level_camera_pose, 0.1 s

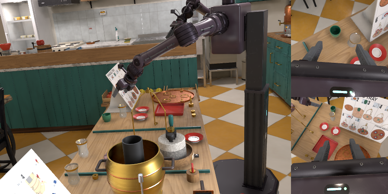R 141 201 1891, -65 71 -28, -40 0 92, 48. L -191 454 1556, -52 71 47, 67 0 74, 82. Base. Camera 651, -3 30 95, 100 10 0
R535550723435571472460500592048 L452613639448571547567500574082 B500500500

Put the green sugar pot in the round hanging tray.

B508525484
